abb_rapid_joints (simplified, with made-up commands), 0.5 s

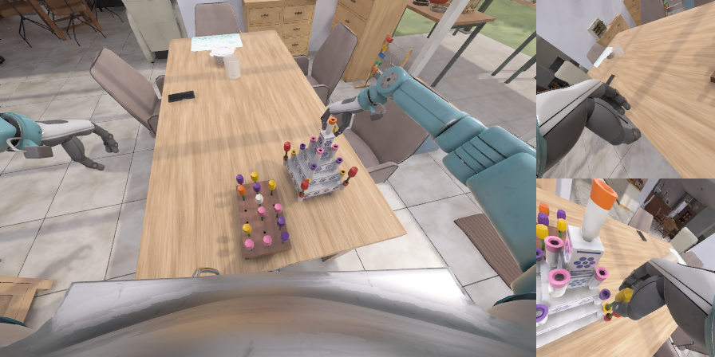R joints 69 34 -61 52 95 -64 -46, 604 -251 215, -7 6 -100, 60 80 1, 23, tips 15 27 124, 21 65 125, 4 66 124. L joints 52 93 -52 123 71 -52 32, 419 401 319, 0 0 -100, -99 10 0, 41, tips 15 -19 124, 21 -75 126, 4 -75 125. Torso joints 388. Base. Head -2 57. Camera 113 -2 671, 54 -2 -84, -4 -100 0
T_ROB_R: MoveAbsJ [68.9,34.5,-60.9,52.1,95.0,-63.5,-46.1], v10, fine, tool0;
T_ROB_R: g_MoveTo 23.3;
T_ROB_R: Set_thumb [15.4,27.2,124.2];
T_ROB_R: Set_index [20.9,65.4,125.4];
T_ROB_R: Set_middle [3.7,65.6,124.0];
T_ROB_L: MoveAbsJ [52.0,92.9,-52.2,122.8,70.6,-52.5,31.8], v10, fine, tool0;
T_ROB_L: g_MoveTo 41.4;
T_ROB_L: Set_thumb [14.7,-18.9,124.0];
T_ROB_L: Set_index [21.1,-75.4,125.6];
T_ROB_L: Set_middle [3.8,-75.2,125.4];
Set_torso [388.4];
Set_base [0.0,0.0,0.0];
Set_head [-2.0,57.2];

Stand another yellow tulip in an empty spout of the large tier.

T_ROB_R: MoveAbsJ [73.2,34.7,-63.5,58.8,93.4,-64.5,-37.6], v150, fine, tool0;
T_ROB_R: g_MoveTo 37.2;
T_ROB_R: Set_thumb [15.2,20.4,124.1];
T_ROB_R: Set_index [20.9,72.5,125.5];
T_ROB_R: Set_middle [3.7,73.1,125.0];
T_ROB_L: MoveAbsJ [51.9,92.9,-52.2,122.8,70.6,-52.4,31.8], v10, fine, tool0;
T_ROB_L: g_MoveTo 41.9;
T_ROB_L: Set_thumb [14.8,-18.7,124.0];
T_ROB_L: Set_index [21.0,-76.0,125.5];
T_ROB_L: Set_middle [3.8,-75.9,125.3];
Set_base [-0.2,0.2,0.0];
